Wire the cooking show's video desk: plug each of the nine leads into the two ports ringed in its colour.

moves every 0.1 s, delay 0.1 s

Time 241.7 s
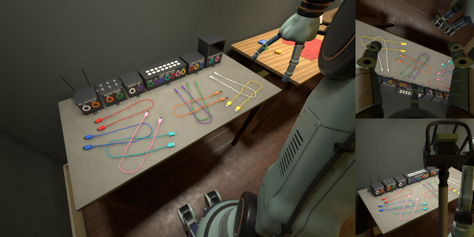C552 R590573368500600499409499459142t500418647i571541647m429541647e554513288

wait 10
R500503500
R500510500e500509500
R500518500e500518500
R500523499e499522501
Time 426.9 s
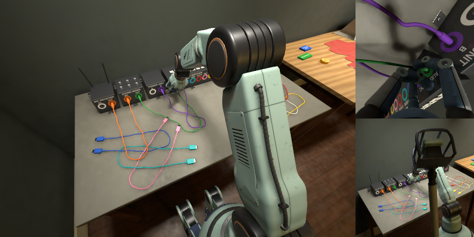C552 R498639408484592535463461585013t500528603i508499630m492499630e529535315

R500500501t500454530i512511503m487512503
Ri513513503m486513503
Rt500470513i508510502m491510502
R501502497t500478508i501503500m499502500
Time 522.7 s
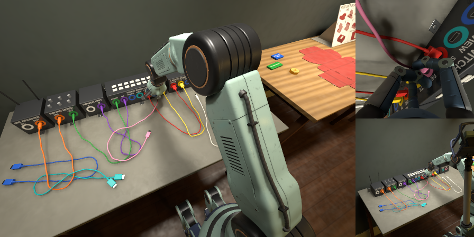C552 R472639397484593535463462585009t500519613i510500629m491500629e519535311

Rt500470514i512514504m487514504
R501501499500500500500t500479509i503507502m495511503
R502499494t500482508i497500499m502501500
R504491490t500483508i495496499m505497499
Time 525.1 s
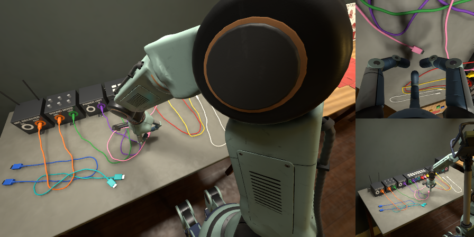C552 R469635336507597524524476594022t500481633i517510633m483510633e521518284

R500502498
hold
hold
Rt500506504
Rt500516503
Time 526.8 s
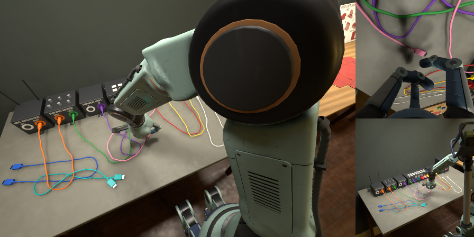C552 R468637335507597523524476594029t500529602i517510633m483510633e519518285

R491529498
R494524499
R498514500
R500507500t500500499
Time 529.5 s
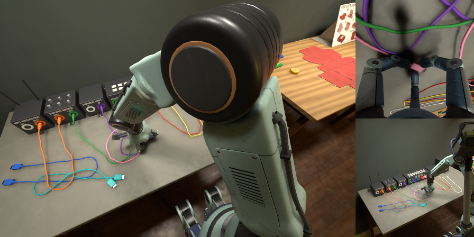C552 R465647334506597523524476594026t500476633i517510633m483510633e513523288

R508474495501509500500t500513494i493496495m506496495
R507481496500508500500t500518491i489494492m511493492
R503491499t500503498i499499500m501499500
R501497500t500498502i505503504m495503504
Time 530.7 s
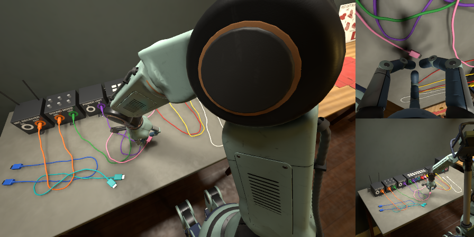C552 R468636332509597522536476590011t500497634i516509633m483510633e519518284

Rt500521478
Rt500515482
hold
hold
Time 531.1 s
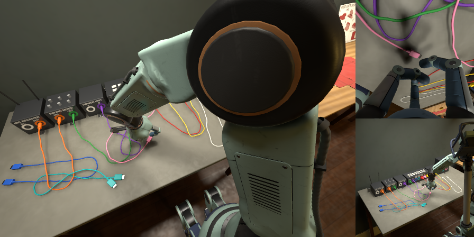C552 R468636332509597522536476590026t500526606i516509633m483510633e519518284

R498507497500502500500
R495515494
R494523492500503499500
R494527491
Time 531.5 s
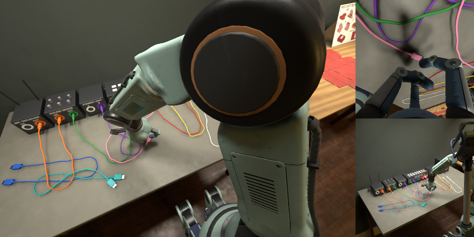C552 R467640331510597522538476589028t500528602i516509633m483510633e517519285

R496523494500502500500
R498515498
R500507500
hold
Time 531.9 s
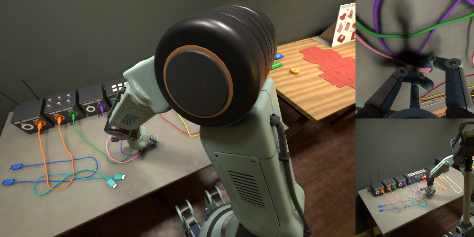C552 R466649328511597521540476588028t500528603i516509633m483510633e511523287

Rt500500499
hold
Ri490494502m510494502
Ri489494499
Rt500500501i487492495m510494502
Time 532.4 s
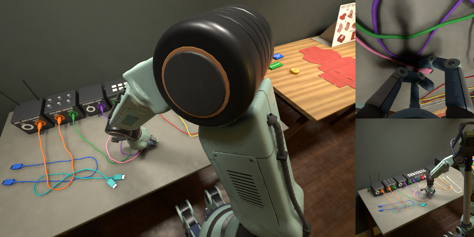C552 R466649328511597522540476588023t500528601i513508634m487508634e511523288

Ri485491488m515491490
Ri484492485m516490485
Rm514492486
Ri485498488m513496489
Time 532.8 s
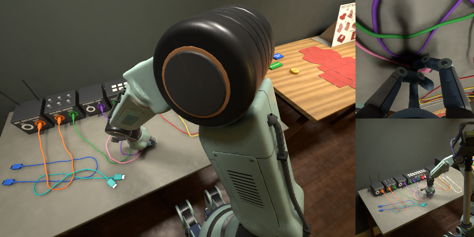C552 R466649328511597521540476588013t500528603i508498631m492500631e511523287

Ri486501490m513499491
Rt500500499
Ri486501491
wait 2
R500495500
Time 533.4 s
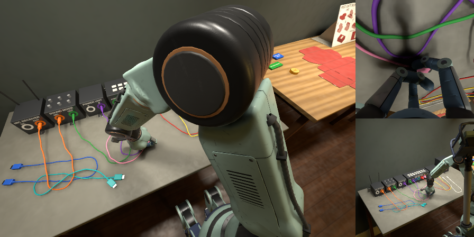C552 R466649328511597521540476588014t500528602i508497630m492499631e511523288

R500488500
R500475500
R501464500
R504458504500499500500
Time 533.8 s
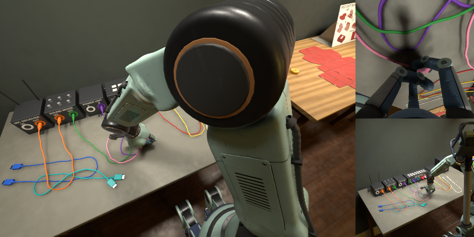C552 R466642328511597522540476588014t500528602i508497630m492499631e514521285

R510459509500498500500
R520470518500496499500
R529483527500493499500
R539492535500491499500
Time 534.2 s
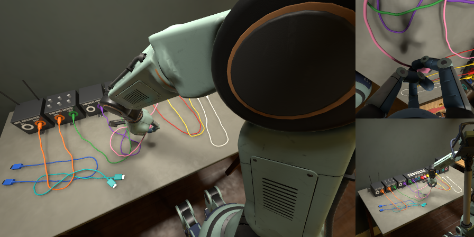C552 R472627334510597522536476590014t500528601i508497630m492499631e524515281

R544498540500491499500
R547500542501490499500
R548500544501489498500
R549500544501489498500
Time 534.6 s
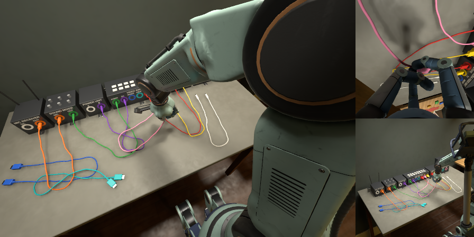C552 R491625352507597523522476594014t500528601i508497630m492499631e531514282

R549500545501489499500
R549500544501489499500
R548500543501490498500
R548500544501489498500
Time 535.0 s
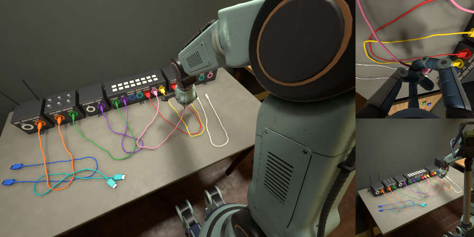C552 R512625371504597524506475597014t500528602i508497630m492499631e535515287

R548500545501489499500
R548500544501489499500
R549500544501489498500
R549500544501489498500
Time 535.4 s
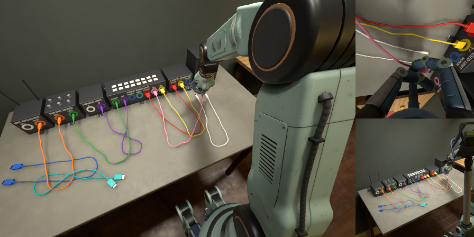C552 R533625390501597525490475596014t500528601i508497630m492499631e539519297

R547500543501490499500
R544500541501490499500
R540501537501491499500
R530508533501493499500
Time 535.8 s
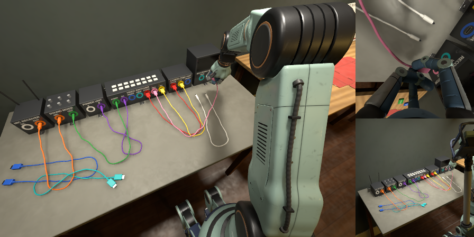C552 R554625409497597525475475594014t500528602i508497630m492499631e547528311

R519516531501495499500
R505524527501497499500
R496528522
R493521517501500500500
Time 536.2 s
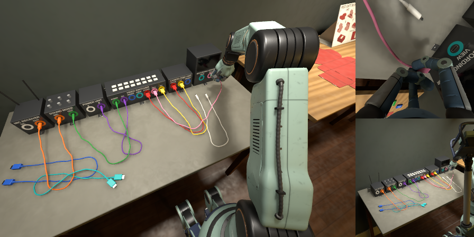C552 R560634421497597525469475592014t500528601i508497630m492499631e552540323

R494512513
R497505507
hold
hold
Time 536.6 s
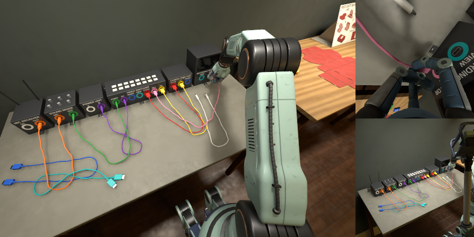C552 R558639426497596526469474592014t500528601i508497630m492499631e552547328

hold
R497499503499499501500
R495498506497498501500
R494499508497498501500
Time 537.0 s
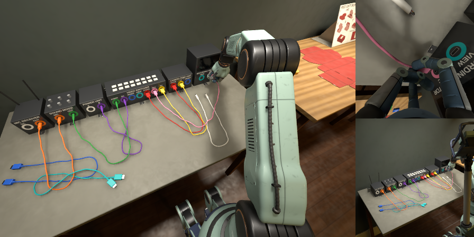C552 R557638427495597525468475591013t500528602i508497630m492499631e552548329

R495499508497498501500
R498501506
R500503505
R501503505
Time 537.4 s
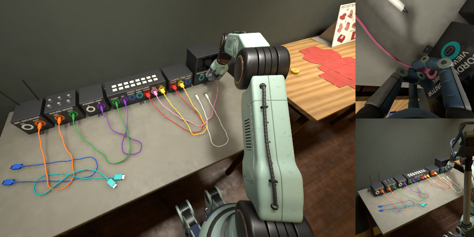C552 R556638430494598521467478592014t500528601i508497630m492499631e552553332

R501502505
R500501504
R497499505501500501500
R495499506507499503500
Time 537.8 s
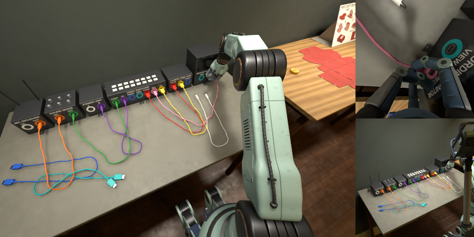C552 R556639432494597522467478592014t500528602i508497629m492498630e552556334

R495500507512499505500
R495500508511500505500
R495500510508501503500
R495500512i489505495
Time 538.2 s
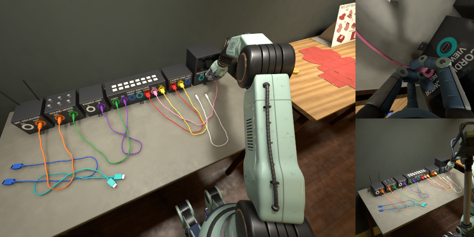C552 R554639434488593534468464588017t500528601i507492627m491494628e552551332

R494500511
R496501505t500500501
R499499499
R501500496i488507496
